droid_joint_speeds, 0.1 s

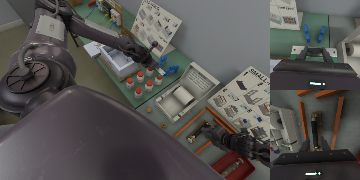R joints 60 54 -101 95 -33 -4 -46, 451 -163 69, 16 43 -89, -17 -87 -45, 38. L joints 85 64 -122 98 -15 -19 -78, 584 300 166, 63 -14 -76, -21 -98 0, 49. Torso joints 874. Base. Camera 105 44 768, 36 33 -87, 67 -75 0

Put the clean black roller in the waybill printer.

[-0.04, -0.07, -0.01, -0.08, 0.04, 0.00, -0.02, 0.65, 0.00, 0.00, 0.00, 0.00, 0.00, 0.00, 0.00, 0.64, -0.001, 0.000, 0.000, 0.00]
